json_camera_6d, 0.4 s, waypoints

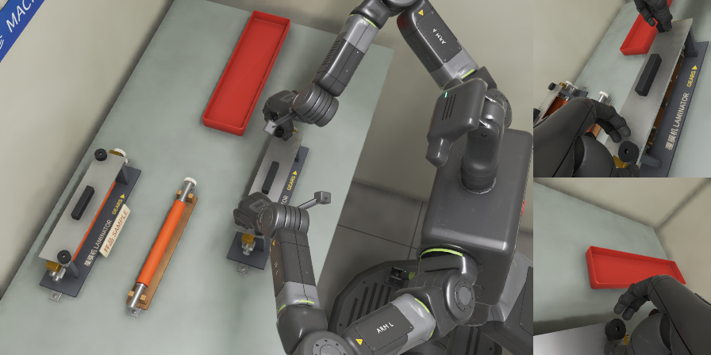R 30 -115 1631, -1 52 85, -54 -72 43, 35, tips 15 22 125, 24 72 125, 7 72 125, -10 40 65, -21 39 59. L -11 104 1497, -1 52 85, 54 72 -43, 35, tips 15 -22 124, 24 -72 125, 6 -72 125, -10 -39 64, -21 -39 59. Base. Camera 1456, 1 -52 -85
{"right": {"position": [0.030, -0.115, 1.631], "rotation": [-0.842, 0.452, -0.293, -0.539, -0.722, 0.434], "gripper": 0.035, "thumb": [0.015, 0.022, 0.125], "index": [0.024, 0.072, 0.125], "middle": [0.007, 0.072, 0.125], "ring": [-0.010, 0.040, 0.065], "little": [-0.021, 0.039, 0.059]}, "left": {"position": [-0.011, 0.104, 1.497], "rotation": [0.841, -0.456, 0.291, 0.541, 0.720, -0.434], "gripper": 0.035, "thumb": [0.015, -0.022, 0.124], "index": [0.024, -0.072, 0.125], "middle": [0.006, -0.072, 0.125], "ring": [-0.010, -0.039, 0.064], "little": [-0.021, -0.039, 0.059]}, "base": [0.000, 0.000, 0.000]}

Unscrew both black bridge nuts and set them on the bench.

{"right": {"position": [0.030, -0.116, 1.632], "rotation": [-0.996, -0.082, 0.042, 0.092, -0.849, 0.520], "gripper": 0.035, "thumb": [0.015, 0.022, 0.124], "index": [0.024, 0.072, 0.125], "middle": [0.007, 0.072, 0.125], "ring": [-0.010, 0.040, 0.065], "little": [-0.021, 0.039, 0.059]}, "left": {"position": [-0.012, 0.106, 1.497], "rotation": [0.996, 0.083, -0.040, -0.091, 0.849, -0.521], "gripper": 0.035, "thumb": [0.015, -0.022, 0.124], "index": [0.024, -0.071, 0.125], "middle": [0.006, -0.072, 0.125], "ring": [-0.010, -0.040, 0.065], "little": [-0.021, -0.039, 0.060]}, "base": [0.000, 0.000, 0.000]}
